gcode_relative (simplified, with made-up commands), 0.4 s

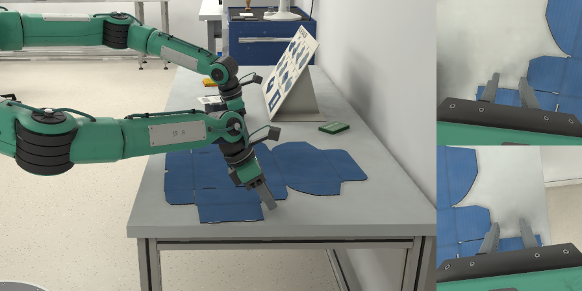R 863 -149 804, 51 4 -86, 8 -100 -1, 36. L 827 301 804, 31 2 -95, 7 -100 0, 36. Base. Camera 750 -1179 1349, 0 93 -37, 100 0 -1

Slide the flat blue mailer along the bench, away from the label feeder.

T1 G91 G1 X0.0 Y-0.1 Z-9.2
T2 G91 G1 X-0.4 Y0.4 Z-9.2
